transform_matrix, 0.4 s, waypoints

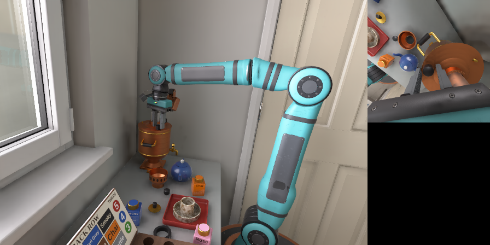R 556 99 241, 0 0 -100, 100 -2 0, 35. Camera -66 806 558, 54 -79 -30, -81 -58 8
matrix: 0.019 1.000 0.001 0.556 1.000 -0.019 0.000 0.099 0.000 0.001 -1.000 0.241; gripper: 0.035

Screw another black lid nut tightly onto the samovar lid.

matrix: 0.022 1.000 0.000 0.557 1.000 -0.022 0.000 0.100 0.000 0.000 -1.000 0.240; gripper: 0.000
